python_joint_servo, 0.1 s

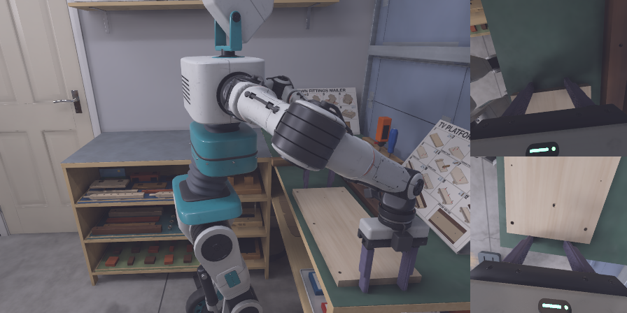R joints 70 96 -99 111 -102 63 -58, 292 -501 15, -1 -4 -100, 97 -23 0, 80. L joints 81 4 -106 86 82 -76 -19, 403 -29 13, 0 4 -100, 97 -23 -1, 80. Torso joints 391. Base. Camera -174 -910 542, 25 90 -36, 96 -28 -2
right.servo_j([1.215, 1.672, -1.728, 1.941, -1.772, 1.104, -1.013])
right.gripper.move(0.080)
left.servo_j([1.414, 0.065, -1.848, 1.495, 1.427, -1.319, -0.329])
left.gripper.move(0.080)
torso.move(0.391)
base.move(0.000, 0.000, 0.000)

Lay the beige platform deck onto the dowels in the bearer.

right.servo_j([1.217, 1.661, -1.727, 1.955, -1.746, 1.090, -1.004])
left.servo_j([1.406, 0.050, -1.838, 1.491, 1.426, -1.291, -0.316])
